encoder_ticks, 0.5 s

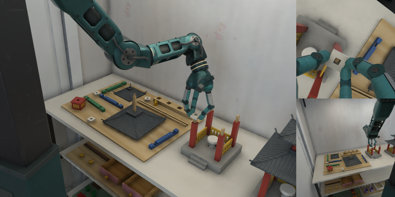R joints 34 30 63 -41 -91 -115, 398 -313 180, -22 7 -97, 27 96 1, 17, tips 0 -37 152, 6 4 153, -5 3 153. Torso joints 826. Base. Camera -465 -523 732, 79 36 -50, 42 -91 2
2433,2394,2766,1578,1016,744,17,0,-37,152,6,4,153,-5,3,153,826,0,0,2048

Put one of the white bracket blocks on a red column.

2434,2397,2715,1577,1053,776,2,0,-30,151,-6,-3,146,6,-3,146,826,0,0,2048
